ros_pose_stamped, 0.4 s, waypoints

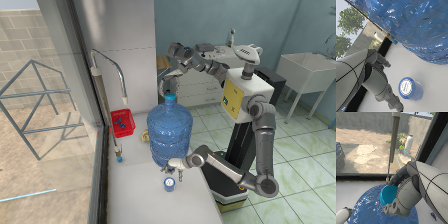R 575 74 512, 16 42 -89, 93 -37 -1, 52, tips 12 10 133, 24 77 135, 7 80 135, -11 75 131. L 615 309 123, 24 10 -97, -80 59 -14, 71, tips 9 8 134, 16 -110 135, 7 -47 80, -11 -43 71. Camera 771 888 1044, -18 -77 -61, -97 23 0
right_pose: {position: {x: 0.5754, y: 0.0735, z: 0.5121}, orientation: {x: -0.805, y: -0.546, z: -0.189, w: 0.134}}
right_gripper: {position: 0.0523}
right_thumb: {thumb_x: 0.0120, thumb_y: 0.0102, thumb_z: 0.1334}
right_index: {index_x: 0.0242, index_y: 0.0768, index_z: 0.1354}
right_middle: {middle_x: 0.0066, middle_y: 0.0805, middle_z: 0.1354}
right_ring: {ring_x: -0.0112, ring_y: 0.0746, ring_z: 0.1312}
left_pose: {position: {x: 0.6149, y: 0.3087, z: 0.1231}, orientation: {x: -0.453, y: 0.882, z: -0.013, w: 0.130}}
left_gripper: {position: 0.0709}
left_thumb: {thumb_x: 0.0090, thumb_y: 0.0083, thumb_z: 0.1336}
left_index: {index_x: 0.0163, index_y: -0.1104, index_z: 0.1349}
left_middle: {middle_x: 0.0067, middle_y: -0.0473, middle_z: 0.0797}
left_ring: {ring_x: -0.0108, ring_y: -0.0433, ring_z: 0.0710}

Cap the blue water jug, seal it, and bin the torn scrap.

right_pose: {position: {x: 0.5769, y: 0.0765, z: 0.5099}, orientation: {x: -0.805, y: -0.546, z: -0.191, w: 0.132}}
right_gripper: {position: 0.0376}
right_thumb: {thumb_x: 0.0110, thumb_y: 0.0612, thumb_z: 0.1195}
right_index: {index_x: 0.0224, index_y: 0.0486, index_z: 0.1263}
right_middle: {middle_x: 0.0069, middle_y: 0.0630, middle_z: 0.1295}
right_ring: {ring_x: -0.0100, ring_y: 0.0689, ring_z: 0.1301}
left_pose: {position: {x: 0.6147, y: 0.3087, z: 0.1236}, orientation: {x: -0.453, y: 0.882, z: -0.013, w: 0.130}}
left_gripper: {position: 0.0713}
left_thumb: {thumb_x: 0.0085, thumb_y: 0.0088, thumb_z: 0.1331}
left_index: {index_x: 0.0163, index_y: -0.1107, index_z: 0.1346}
left_middle: {middle_x: 0.0067, middle_y: -0.0473, middle_z: 0.0798}
left_ring: {ring_x: -0.0108, ring_y: -0.0433, ring_z: 0.0711}
